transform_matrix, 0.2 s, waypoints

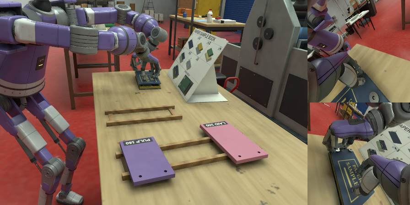R 499 214 45, 0 0 -100, 41 91 0, 45, tips 15 17 124, 21 77 125, 4 77 125, -12 78 122. L 412 315 46, 0 -1 -100, 98 20 0, 11, tips 20 -33 124, 23 -61 125, 5 -58 124, -10 -44 56. Base. Camera 846 -886 419, -25 88 -41, 96 29 3
right matrix: -0.914 0.406 0.000 0.499 0.406 0.914 0.002 0.214 0.001 0.001 -1.000 0.045; gripper: 0.045; thumb: 0.015 0.017 0.124; index: 0.021 0.077 0.125; middle: 0.004 0.077 0.125; ring: -0.012 0.078 0.122
left matrix: -0.201 0.980 0.003 0.412 0.980 0.201 -0.005 0.315 -0.006 0.002 -1.000 0.046; gripper: 0.011; thumb: 0.020 -0.033 0.124; index: 0.023 -0.061 0.125; middle: 0.005 -0.058 0.124; ring: -0.010 -0.044 0.056
base: 0.000 0.000 0.000

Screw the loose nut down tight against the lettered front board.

right matrix: -0.913 0.408 0.001 0.500 0.408 0.913 -0.004 0.212 -0.003 -0.003 -1.000 0.039; gripper: 0.047; thumb: 0.014 0.016 0.124; index: 0.020 0.079 0.126; middle: 0.004 0.076 0.125; ring: -0.012 0.077 0.122
left matrix: 0.216 0.976 -0.003 0.412 0.976 -0.216 0.003 0.317 0.002 -0.003 -1.000 0.046; gripper: 0.000; thumb: 0.012 -0.047 0.119; index: 0.022 -0.053 0.122; middle: 0.006 -0.057 0.123
